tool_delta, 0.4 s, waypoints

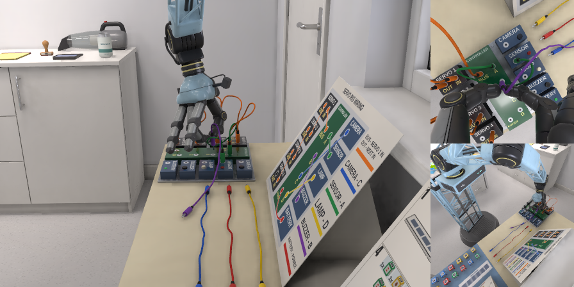R -19 394 1154, 22 96 -17, -57 -1 -82, 3, tips 0 -14 157, 30 126 155, 0 13 161, -30 126 155. Base. Camera 463, -1 33 94, 100 2 0

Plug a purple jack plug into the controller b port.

R499500506496496499497t500515489i500499500m500474481r500500500 B500500500
